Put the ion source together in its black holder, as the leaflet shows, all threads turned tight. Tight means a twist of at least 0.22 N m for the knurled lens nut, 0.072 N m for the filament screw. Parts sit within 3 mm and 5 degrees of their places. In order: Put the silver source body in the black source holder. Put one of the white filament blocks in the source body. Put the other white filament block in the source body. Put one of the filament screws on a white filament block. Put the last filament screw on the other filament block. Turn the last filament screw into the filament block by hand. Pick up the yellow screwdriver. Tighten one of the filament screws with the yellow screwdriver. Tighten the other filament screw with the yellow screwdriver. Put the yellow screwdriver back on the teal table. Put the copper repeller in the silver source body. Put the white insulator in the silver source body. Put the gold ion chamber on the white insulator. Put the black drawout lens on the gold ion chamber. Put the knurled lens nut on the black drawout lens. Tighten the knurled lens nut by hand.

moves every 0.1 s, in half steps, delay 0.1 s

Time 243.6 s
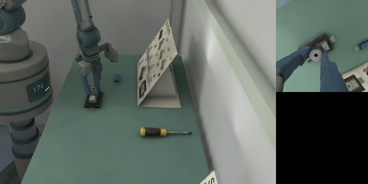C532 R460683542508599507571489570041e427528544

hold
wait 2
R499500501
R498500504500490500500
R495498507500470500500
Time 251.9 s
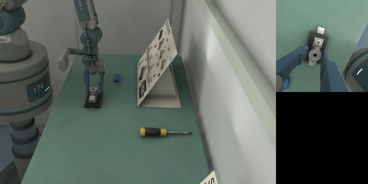C532 R451683538490599499401490490042e428529545

R508498482497388500500
R511498485499394499500
R510498491500414500500
R509498495500438500460
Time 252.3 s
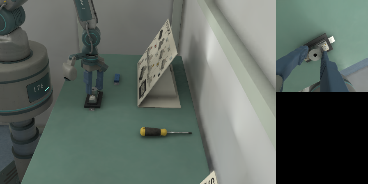C532 R453683534493599492437490423042e428528546

R506498500499468499460
R501498501499488499460
R499496501500500500462
hold
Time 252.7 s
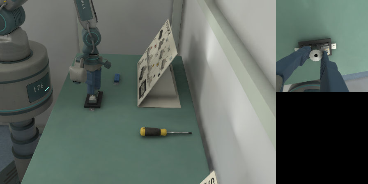C532 R454683534496599490462489408035e429528546

hold
hold
hold
R497496500499504499500
R494496500499522499500
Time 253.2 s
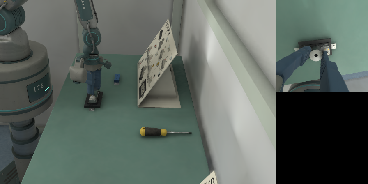C532 R454683534495599490461489409034e429528546

R491496502501546499500
R487496506501580499500
R484498512500608500500
R486498518500622500500
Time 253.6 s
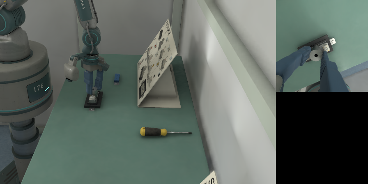C532 R453683535493599493428490431034e428528546

R489498518501620501500
R494496514503598500500
R497496511503572500500
R498496510501560499500
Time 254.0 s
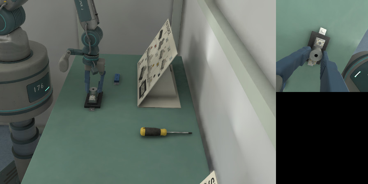C532 R451683538490599500401490499034e429529545

R498496510500560500500
R501496510500560500500
R501496510500558500500
R502496509500558500500
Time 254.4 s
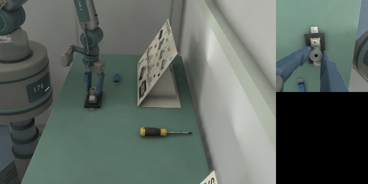C532 R452683540490599504409489540034e429529545

R502496509500560500500
R504496507501560499500
R504496507501560499500
R505496506500560500500
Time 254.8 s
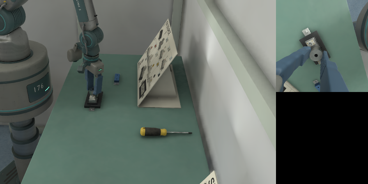C532 R453683542493599508433489573034e428529544

R505498506500562500500
R507498505500562500500
R507498502500562500500
R507496502500562500500
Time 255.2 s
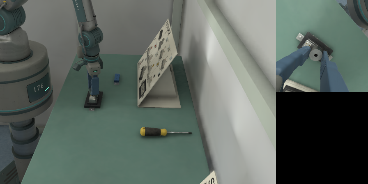C532 R455683543496599510468489594036e428529544

R506496500499558499500
R503496500499536499500
R500496500499514499500
hold
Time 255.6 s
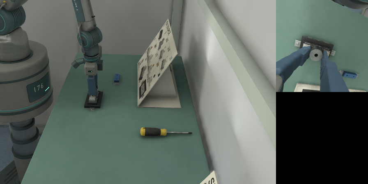C532 R456683543500599510500490599034e428528544

R497496500
R497496500500502500500
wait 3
R500496500500516500500
R501496499500528500500
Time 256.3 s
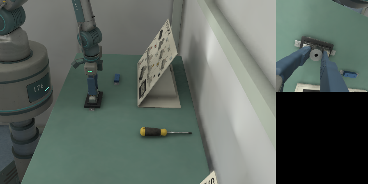C532 R456683543500599510500490599034e428528544

R501496499500530500500
R500496500500524500500
R499496499500516500500
hold
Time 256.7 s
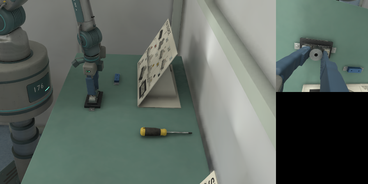C532 R457683543502599510516489598035e428528544

hold
R497496500500512500500
R499496499500524500500
R499496499500526500500
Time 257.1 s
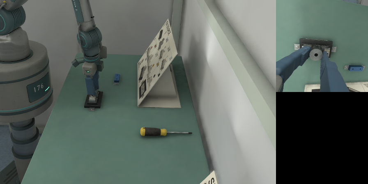C532 R457683543502599511521489597035e428528543

R499496499499520501500
hold
hold
hold
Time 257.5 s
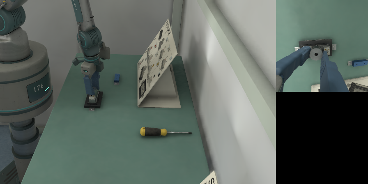C532 R458683543503599510534489593035e428528544

R497498500499500499511
hold
hold
R497498500
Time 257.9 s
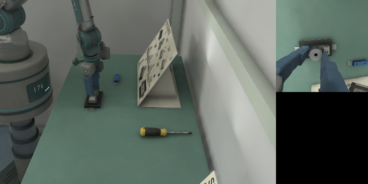C532 R458683543504599510534490593045e428528544

R499498501
hold
R500492503
R500480503
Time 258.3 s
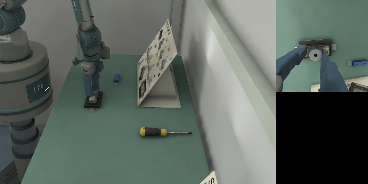C532 R458683543504599509534490593046e428528544

R500458503
R499436501
R497422500
R497418500
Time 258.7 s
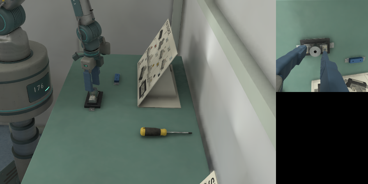C532 R458676544504599509534490593046e421523546

R497428500
R500448500
R500470500
hold
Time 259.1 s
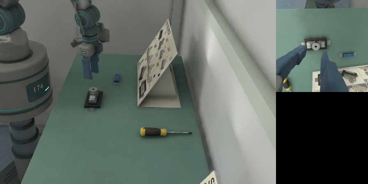C532 R458661544504599509534490593046e408515549

hold
hold
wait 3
R499500501
hold
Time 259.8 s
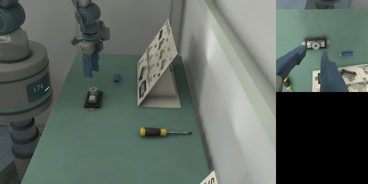C532 R458660544504599509534490593046e407515549

hold
hold
R494506500500482500500
R489518499500458500500
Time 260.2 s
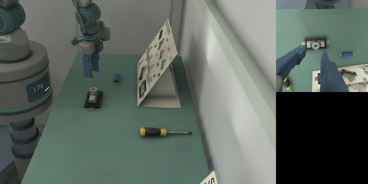C532 R458661544504599509534490593046e408515549

R483536499500426500500
R480546499500404500500
R479550497500390500500
R479548495500388500496
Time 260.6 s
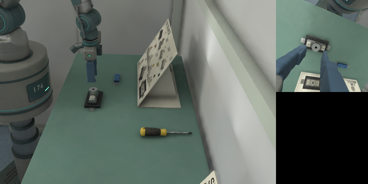C532 R456667544499599510489490599046e414519547

R479546489500388500500
R482544486500388500500
R485540484499388501500
R490534482497392500500
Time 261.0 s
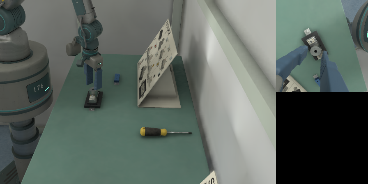C532 R452677542492599507422489562042e423525545

R495522486499414499500
R498512491500438500460
R500504494500468500460
R497502497499488501465
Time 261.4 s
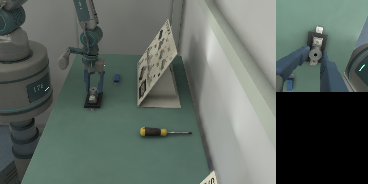C532 R451683539490599501401490504035e428528545

R497502500
hold
hold
hold
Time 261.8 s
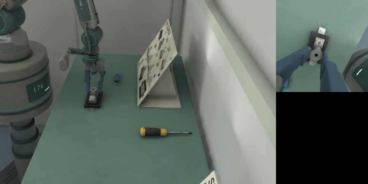C532 R452683538490599500401490498034e429529545

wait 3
R497502503500516500500
R497502505500530500500
R497502505500534500500
R496502504501532501500
R497502503501530501500
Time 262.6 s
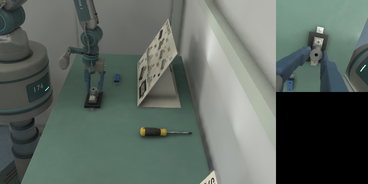C532 R452683539490600501401490511035e428528545

R497502503500530503500
R498502504500530503500
R498502504501530501500
R498502504501528501500
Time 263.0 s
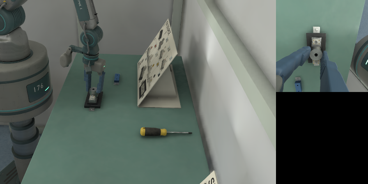C532 R452682540490600503405490529035e428528545

R498502504501528501500
R498502504501530501500
R498502504500530500500
R497502503500526500500
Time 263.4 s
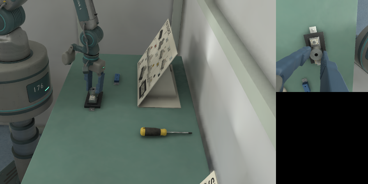C532 R452682541491599505412490546034e428528545

R497502503500520500500
hold
R496502501
hold
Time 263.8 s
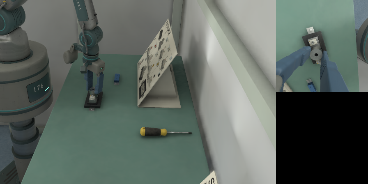C532 R452682541492600506417491555034e428528545

hold
R496500501501504501512
hold
R494498503
R494496503
R491484502
R494468503
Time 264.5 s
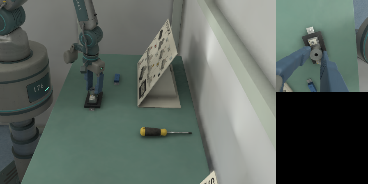C532 R452682541492600506417490555039e428528545

R496442501
R499422501
R497412500
R497416500
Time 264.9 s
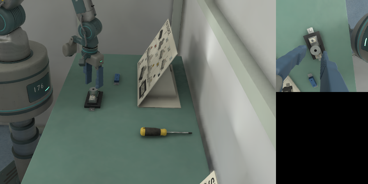C532 R452672542492599506418490556046e419521547

R497434500
R499454501
R500476500
hold
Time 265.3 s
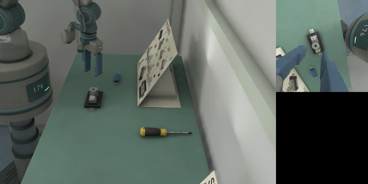C532 R451659542492599506418490556046e407515549

hold
hold
hold
hold
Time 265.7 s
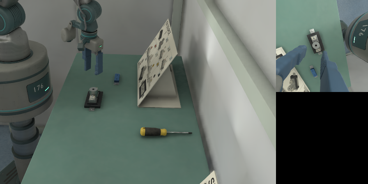C532 R452658542492599506418490556046e406515550

hold
hold
hold
hold
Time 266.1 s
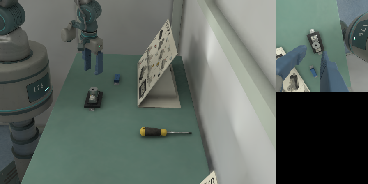C532 R452658542492599506418490556046e406515550

hold
hold
hold
hold
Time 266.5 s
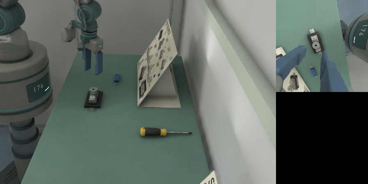C532 R452658542492599506418490556046e406515550

done
